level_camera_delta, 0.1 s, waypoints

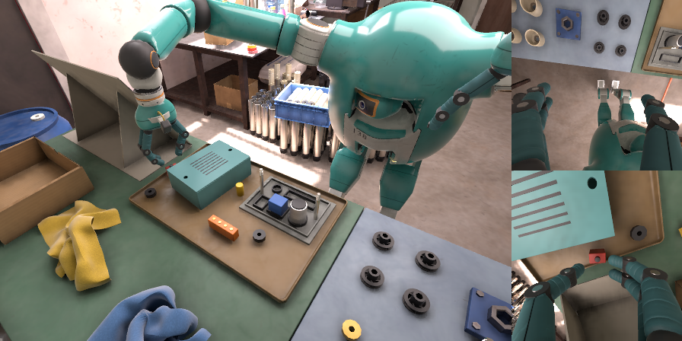R -239 407 565, 0 100 1, -81 0 -59, 34, tips 0 -26 145, 12 25 146, -12 25 147. L 341 236 352, 0 100 0, -85 0 52, 126, tips 0 75 145, 12 -74 147, -12 -74 147. Base. Camera 477, -3 64 77, 100 5 0

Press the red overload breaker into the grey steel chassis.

R500504499500499500502t500497500i500503500m500503500 L500500500 B500500500
